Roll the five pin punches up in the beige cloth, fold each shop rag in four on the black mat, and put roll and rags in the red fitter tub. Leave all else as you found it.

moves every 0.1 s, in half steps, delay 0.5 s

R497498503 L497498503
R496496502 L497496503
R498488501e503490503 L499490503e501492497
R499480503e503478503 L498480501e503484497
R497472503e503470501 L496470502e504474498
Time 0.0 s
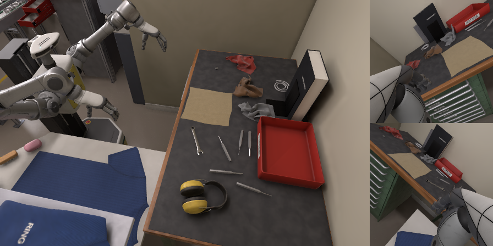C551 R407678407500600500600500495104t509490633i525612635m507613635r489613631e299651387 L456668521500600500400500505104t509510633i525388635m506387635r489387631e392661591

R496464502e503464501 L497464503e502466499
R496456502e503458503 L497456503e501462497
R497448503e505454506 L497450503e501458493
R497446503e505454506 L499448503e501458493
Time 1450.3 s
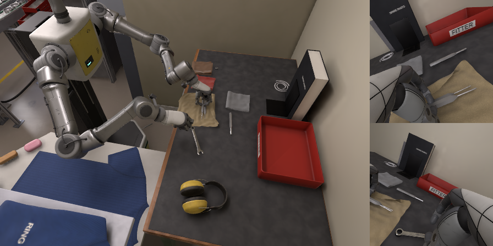C551 R498697404527595517596475485008t517533622i518568624m507547579r489543571e381685370 L525716455498598479400500506000t518461622i519439624m507452569r489453560e460678548

R497496503 Lt498494497
Lt498494497
Lt498494498
R499498503 Lt498494498
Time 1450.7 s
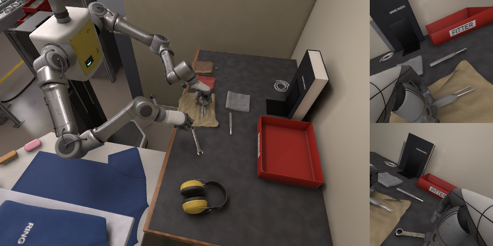C551 R499697404527595517596475485008t517533622i518568624m507547579r489543571e381685370 L525716456498598479400500506000t518461622i519439624m507452569r489453560e460678549

L499498503t498494498
L499500503t498494498
L499502503t498494497
L499502503500498500500t498494497
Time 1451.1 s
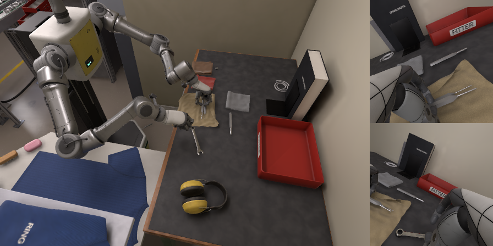C551 R498697404527595517596475485008t517533622i518568624m507547579r489543571e381685370 L525716456498598479400500506000t518461622i519439624m507452569r489453560e460678549

L499502503t498494497
L499502503t498494498
L499500503499498498500t498494498
Lt498494498
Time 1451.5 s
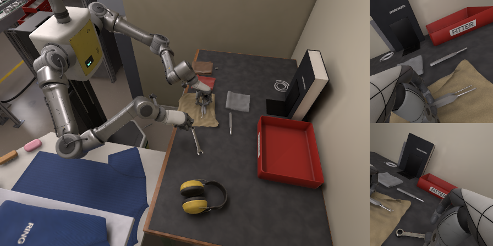C551 R499697404527595517596475485008t517533622i518568624m507547579r489543571e381685370 L525717456498598479400500506000t518461622i519439624m507452569r489453560e460678548

L497498503500500500500t498494498
Lt498494497
Lt498494497
Lt498494497
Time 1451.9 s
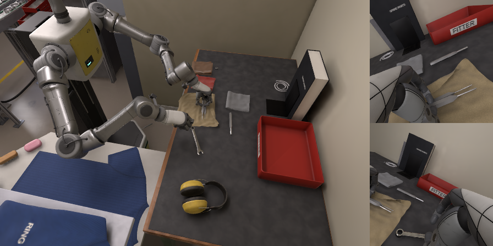C551 R499697404527595517596475485008t517533622i518568624m507547579r489543571e381685370 L525718456499598479400500505000t518461622i519439624m507452569r489453560e460679548

L498498501t499497499i500502499
Lt500500501i500501500
Lt500501500i500499500
hold
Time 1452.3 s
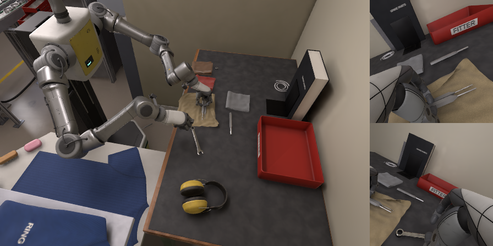C551 R499697404527595517596475485008t517533622i518568624m507547579r489543571e381685370 L525718456499598479400500505000t518461622i519439624m507452569r489453560e460679548

Lt500501500i500498500
Lt500503500i500496500m500501503r500501503
Lt499504500i499495500m500501506r500501505
Lm500500506r500501506
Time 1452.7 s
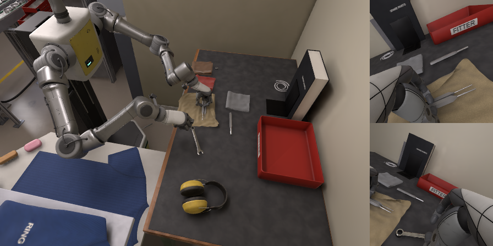C551 R499697404527595517596475485008t517533622i518568624m507547579r489543571e381685370 L525718456499598479400500505000t518462623i519438624m507452569r489453560e460679548

Lm500500507r500501506
Lm500500502r500501505
Lm499500502r500502504
Lm499500502r500501503
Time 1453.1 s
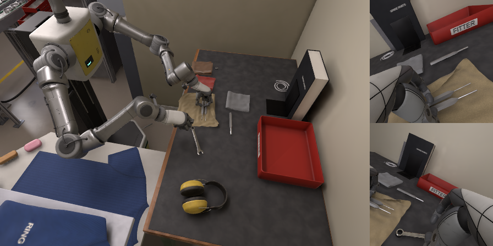C551 R499697404527595517596475485008t517533622i518568624m507547579r489543571e381685370 L525718456499598479400500505004t517464623i519435624m507453571r489454563e460679548

Lm500501503
Lm500500502
Lm500500502
L497494503
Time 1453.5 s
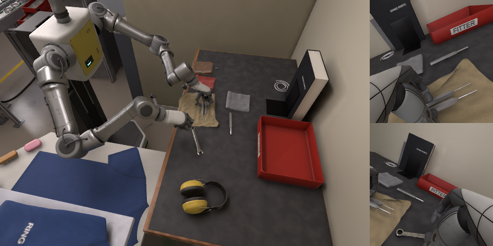C551 R499697404527595517596475485008t517533622i518568624m507547579r489543571e381685370 L525718456499598479400500505007t517466622i518433624m507453577r489456570e460679548

L497486503
L497476503
L497468503
L495462509
L491458519502502499500
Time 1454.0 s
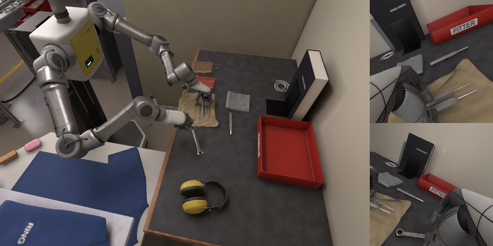C551 R499697404527595517596475485008t517533622i518568624m507547579r489543571e381685370 L525718456499598479400500505006t517466622i518432624m507453579r489456571e460679548

L487462534502504499500
L485470544503506497500
L482480548503508497500e506496548
L479484551504508498500
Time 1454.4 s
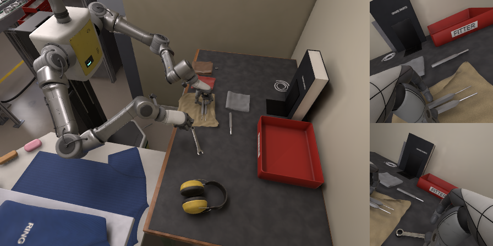C551 R499697404527595517596475485008t517533622i518568624m507547579r489543571e381685370 L525712456499598479400500505006t517466622i518432624m507453580r489456571e461676549

L480484553504506498500
L481484550504506498500
L481486550504506498500
L481486550504508498500
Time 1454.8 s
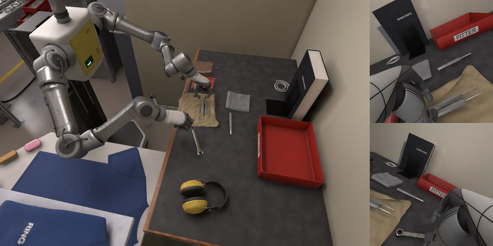C551 R499697404527595517596475485008t517533622i518568624m507547579r489543571e381685370 L522706463501598481400502508006t517466622i518432624m507453580r489456571e463676558

L482486548
L484488542503506501500
L488490532
L491490524502504499500e501490522
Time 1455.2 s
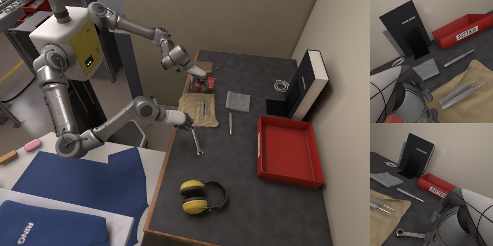C551 R499697404527595517596475485008t517533622i518568624m507547579r489543571e381685370 L519703474502599483401504513007t517466622i518432624m507453580r489456571e463676570

L494494516
hold
L497498503
hold
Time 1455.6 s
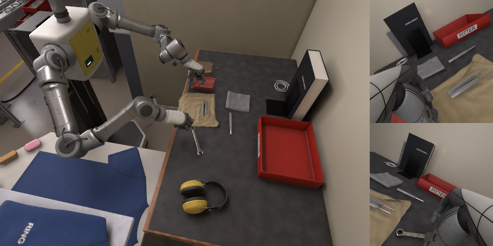C551 R499697404527595517596475485008t517533622i518568624m507547579r489543571e381685370 L515700483502599485402505517007t517466622i518432624m507453580r489456571e462676578

hold
B497502500
B488510500
R495494504499500498500 B475520500
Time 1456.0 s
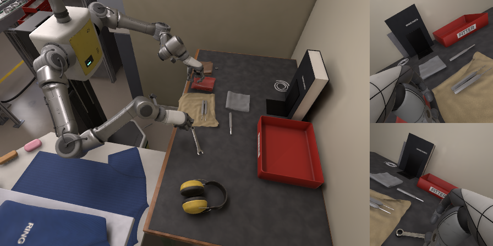C551 R499697404527595517596475485008t517533622i518568624m507547579r489543571e381685370 L515700486502599485402505519007t517466622i518432624m507453580r489456571e462675581

B465527500
B459531500
R495496504 B459532500
B464529500
B473521500
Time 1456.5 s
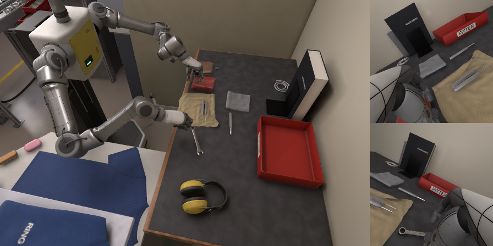C551 R495698408527595518596475484008t517533622i518568624m507547579r489543571e377685375 L511700490502599486402504519007t517466622i518432624m507453580r489456571e457675586

B485511500
hold
hold
hold
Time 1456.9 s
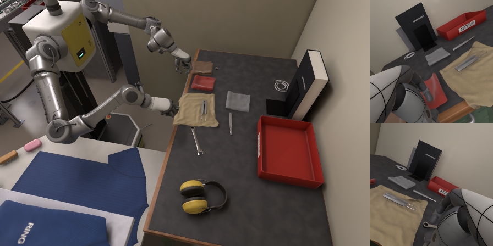C551 R479696427528594517595474485008t517533622i518568624m507547579r489543571e363685392 L495699508503599485402505519007t517466622i518432624m507453580r489456571e443675602

hold
hold
hold
hold
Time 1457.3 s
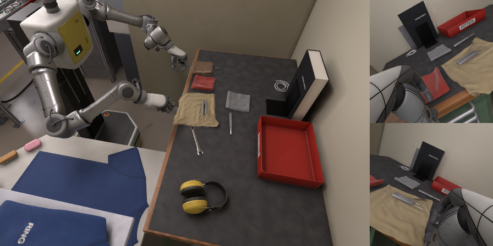C551 R478698429528595517596475484008t517533622i518568624m507547579r489543571e360685395 L493700510502599485402505519007t517466622i518432624m507453580r489456571e440675605

hold
hold
hold
L497500503
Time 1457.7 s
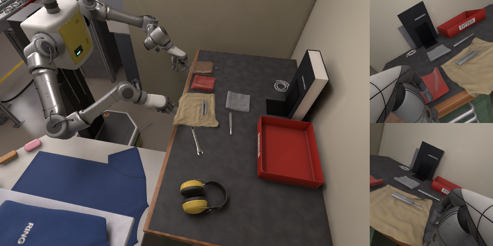C551 R477697429528594517595474485008t517533622i518568624m507547579r489543571e359685395 L493699511502599485402505519007t517466622i518432624m507453580r489456571e440675606

L494508507501502502500
L492522510502506504500e491520504
L487538515501512506500e484536507
L482556519502516510500e475548513
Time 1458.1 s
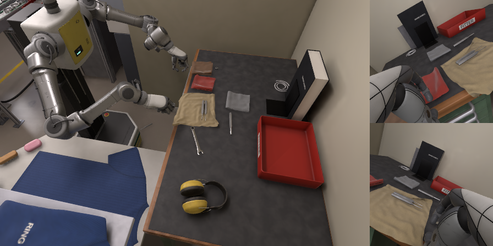C551 R477697429528594517595474485008t517533622i518568624m507547579r489543571e359685395 L493700511502599485402505519007t517466622i518432624m507453580r489456571e440675605

L477570526503520512500e468558517
L468582532501522513500e457568522
L463592539500526513500e446576527
L457600546497528512500e435580530
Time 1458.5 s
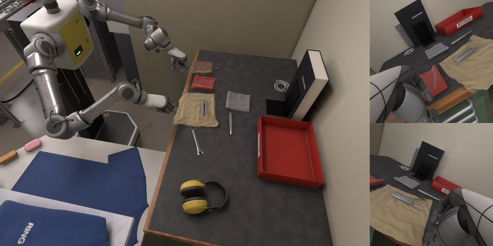C551 R477697429528594517595475485008t517533622i518568624m507547579r489543571e359685395 L491705512499599486403502523007t517466622i518432624m507453580r489456571e438679607

L452610553496530511500e423584533
L445616558495530509500e412586534
L438618566493528508500e401584534
L429618572491528504500e389578535
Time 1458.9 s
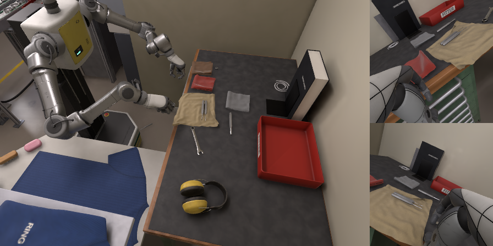C551 R477697429528594517595474485008t517533622i518568624m507547579r489543571e359685395 L484725520486598489410492542007t517466622i518432624m507453580r489456571e429693612

L424620579490526502500e380570535
L419618588490522498500e373560534
L413616593491520495500e365550533
L408610597494518492500e361540528
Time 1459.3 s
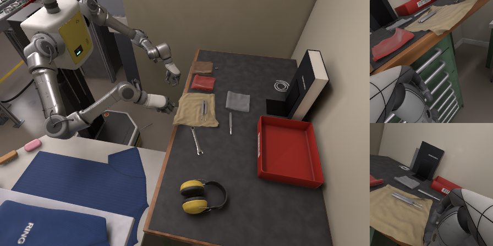C551 R477697429528594517595475485008t517533622i518568624m507547579r489543571e359685395 L473747531478597489420488559007t517466622i518432624m507453580r489456571e410712620

L404604599495514489500e361528524
L400596603499510487500e363516523
L398586604503508488500e369506520
L397576602505508487500e377498514
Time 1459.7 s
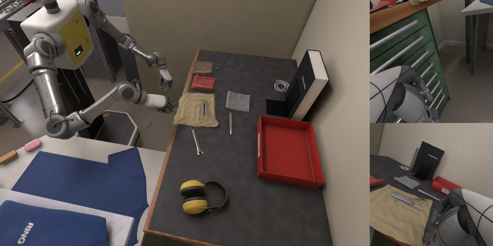C551 R477697429528594517595474485008t517533622i518568624m507547579r489543571e359685395 L455773549476596486432494573007t517466622i518432624m507453580r489456571e381725628

L399566597508508488500e386490510
L405554590508506490500e398484507
L411544585508504490500e408480507
L420536576509502491500e421480505
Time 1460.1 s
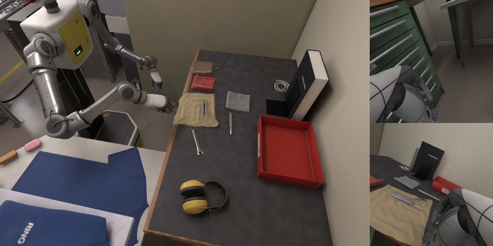C551 R477697429528594517595474485008t517533622i518568624m507547579r489543571e360685395 L434794571484598486438501579007t517466622i518432624m507453580r489456571e350729634

L432526562510502493500e435482503
L445518549508504494500e452484500
L461512535507502497500e467488500
L476506520e482494499
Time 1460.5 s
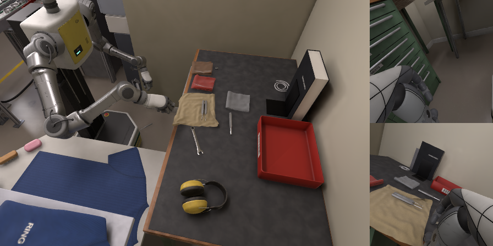C551 R477697429528594517595474485008t517533622i518568624m507547579r489543571e360685395 L414807591493599491442503581007t517466622i518432624m507453580r489456571e327726636

L491502509502500499500e493498499
Le499500498
hold
hold
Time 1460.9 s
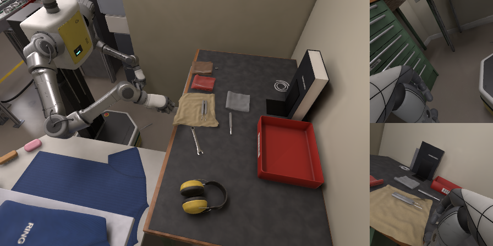C551 R477697429528594517595474485008t517533622i518568624m507547579r489543571e360685395 L402812603497600497444501583007t517466622i518432624m507453580r489456571e315722637

hold
hold
L499500498
hold
hold
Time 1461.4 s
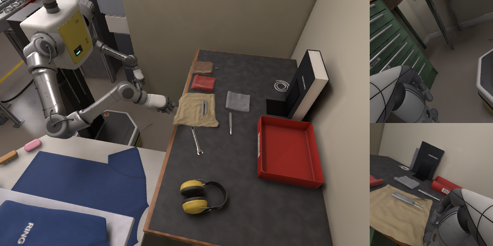C551 R477697429528594517595475485008t517533622i518568624m507547579r489543571e360685395 L401812604497600498443500582007t517466622i518432624m507453580r489456571e314722637

hold
R498500501
R496516500501504502500
R493548499503510503500
R486584498504516505500e480560529
R472620497506522508500e467584544
R456650500507528510500e450600558
R439672506507534510500e433608575
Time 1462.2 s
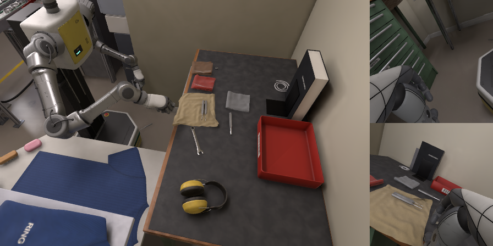C551 R477697429528594517595475484008t517533622i518568624m507547579r489543571e359686396 L401812604497600498443500583007t517466622i518432624m507453580r489456571e314722636

R414690515506538513500e417614593
R391698526505542515500e400612609
R370692537503544516500e388598621
R351680548500544515500e381582634
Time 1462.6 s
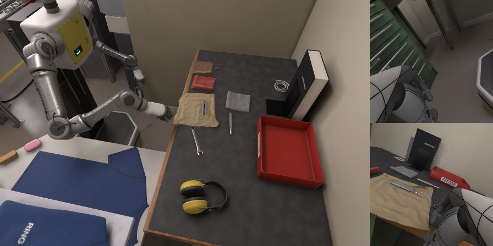C551 R473719429525595518593480470008t517533622i518568624m507547579r489543571e352703404 L401812604497600498443500583007t517466622i518432624m507453580r489456571e314722636

R343658556496540515500e379562639
R342634563494538516500e386542640
R350608566494534516500e398522632
R364582564495530513500e412508620
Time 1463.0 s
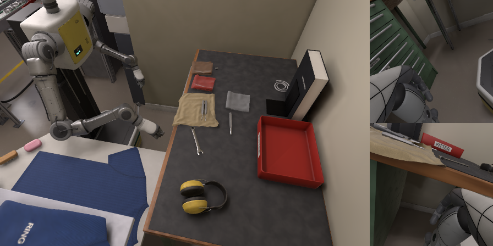C551 R453760432521597516582492444008t517533622i518568624m507547579r489543571e331726426 L401812604497600498443500583007t517466622i518432624m507453580r489456571e314722636

R385560557494524511500e429498600
R413540546495518509500e448494579 L499498498
R442524533496512506500e468494554
R470512516e484496527
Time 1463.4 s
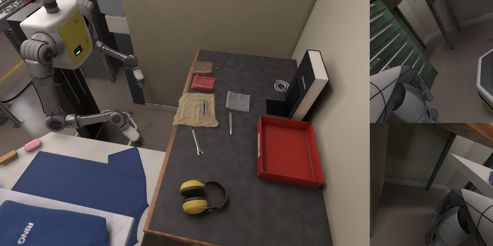C551 R419792444513599509563499422008t517533622i518568624m507547579r489543571e306735455 L401812604497600498443500583007t517466622i518432624m507453580r489456571e314722636

R489504505
hold
hold
hold
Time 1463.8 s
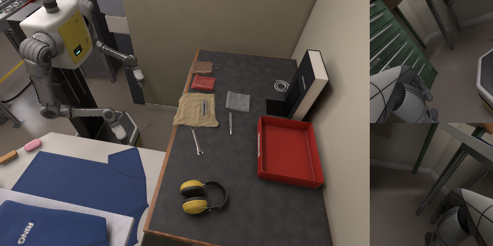C551 R397803455507600504549500413008t517533622i518568624m507547579r489543571e294734473 L401812604497600498443500583007t517466622i518432624m507453580r489456571e314722636

hold
R499500498
R500500496
hold
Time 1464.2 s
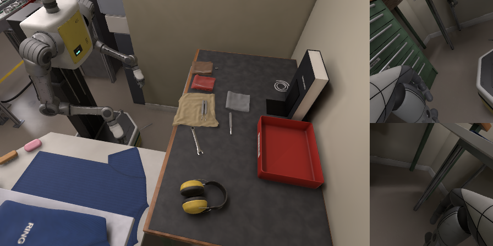C551 R394804457506600503548500413008t517533622i518568624m507547579r489543571e293734474 L401812604497600498443500583007t517466622i518432624m507453580r489456571e314722636

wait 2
R500502500
R500506500 L498504501
R499510498e500512500 L500510500e500512500
R499516498e500522500 L499516498e500522500
R497522499e500528500 L499522498e498528501
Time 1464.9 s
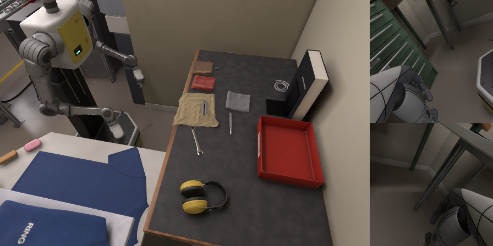C551 R395804456506600503548500413008t517533622i518568624m507547579r489543571e293734474 L401812604497600498443500583007t517466622i518432624m507453580r489456571e314722636

R498528501e500530500 L498528501e500530500
R500536500e501536502 L500536500e500536500
R500542500e503540501 L499542498e503540501
R499548498e502542499 L499546498e504542500
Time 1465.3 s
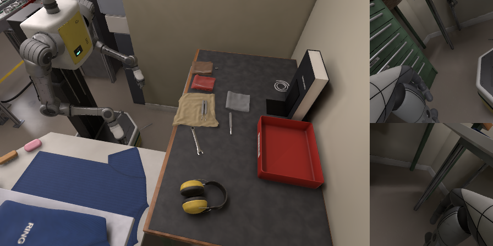C551 R395807456506600503548500413008t517533622i518568624m507547579r489543571e294736474 L401814604497600498443500583007t517466622i518432624m507453580r489456571e314724636

R499550498e503542501 L500548500e504544498
R499546498e503542501 L500544500e502544499
R500542500e502542499 L500542500e502542499
R498540501e500540500 L500540500e500542500
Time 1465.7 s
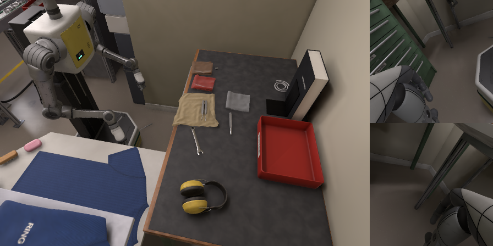C551 R395815456506600503548500413008t517533622i518568624m507547579r489543571e294744474 L401823604497600498444500583007t517466622i518432624m507453580r489456571e314732636

R498540501e500542500 L499540498e500542500
R499540498e500542500 L499538498e500542500
R499540498e502542499 L498540501e500542500
R500538500e500542500 L498538501e500542500
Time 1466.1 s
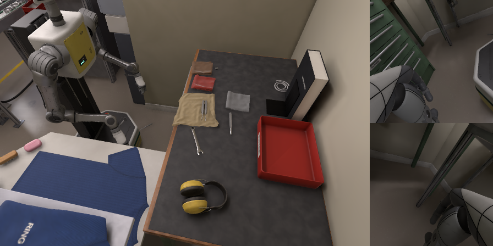C551 R395825456506600503548500413008t517533622i518568624m507547579r489543571e294753474 L401833604497600498444500583007t517466622i518432624m507453580r489456571e315741636

R500540500e500542500 L500540500e500542500
R497544499e500542500 L500542500e502542499
R499542498e500542500 L499540498e500542500
R500538500e500542500 L499538498e500540500
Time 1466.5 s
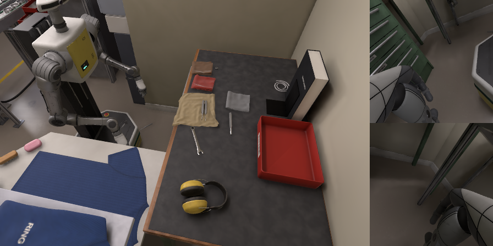C551 R395834456506600503548500413008t517533622i518568624m507547579r489543571e294762474 L401842604497600498444500583007t517466622i518432624m507453580r489456571e315750636

R500540500e503542501 L500540500e502542499
R500542500e500542500 L500540500e502542499
R500540500e500542500 L500538500e500542500
R497538499e500542500 L498538501e500542500
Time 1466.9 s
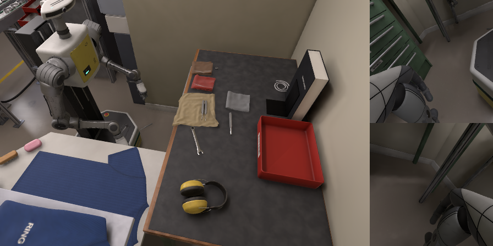C551 R395845456506600503548500413008t517533622i518568624m507547579r489543571e294771474 L401852604497600498443500583007t517466622i518432624m507453580r489456571e315760636

R497542499e500542500 L498542501e500542500
R500542500e502542499 L499542498e501542502
R500542500e503542501 L499542498e503542501
R500540500e501540502 L500540500e502542499
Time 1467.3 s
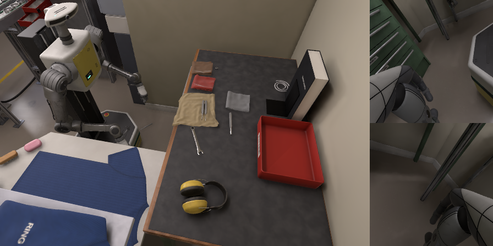C551 R395853456506600503549500413008t517533622i518568624m507547579r489543571e294780474 L401860604497600498444500583007t517466622i518432624m507453580r489456571e315769636

R499540498e500542500 L500538500e500542500
R499542498e502542499 L500540500e500542500
R500540500e500542500 L500540500e500542500
R500540500e500542500 L499540498e500542500
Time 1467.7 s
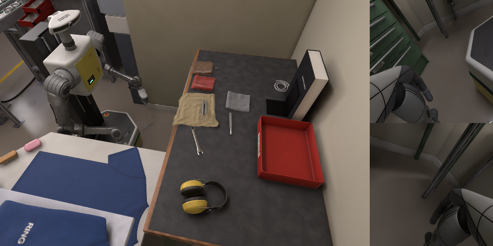C551 R395862456506600503548500413008t517533622i518568624m507547579r489543571e294789474 L401869604497600498444500583007t517466622i518432624m507453580r489456571e315778636

R500542500e500542500 L499542498e500542500
R498540501e500542500 L500538500e500542500
R500542500e500542500 L500540500e500542500
R499542498e502542499 L498542501e500542500
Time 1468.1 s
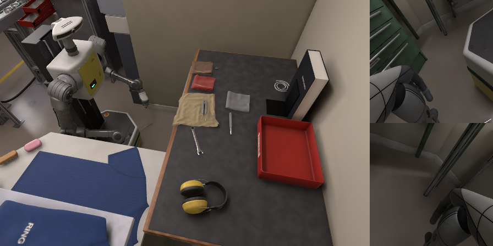C551 R395871456506600503548500413008t517533622i518568624m507547579r489543571e294799474 L401878604497600498444500583007t517466622i518432624m507453580r489456571e315787636

R499538498e500542500 L500540500e500542500
R500540500e500542500 L500538500e500542500
R500540500e500542500 L500538500e500542500
R500542500e500542500 L500542500e500542500
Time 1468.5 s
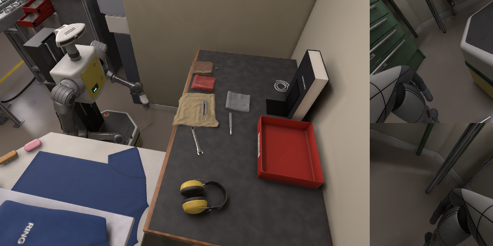C551 R395880456506600503548500413008t517533622i518568624m507547579r489543571e294808474 L401887604497600498443500582007t517466622i518432624m507453580r489456571e315796636

R498542501e500542500 L499542498e500542500
R500542500e502542499 L499542498e500542500
R499540498e500542500 L500540500e500542500
R499538498e500542500 L500536500e498542501
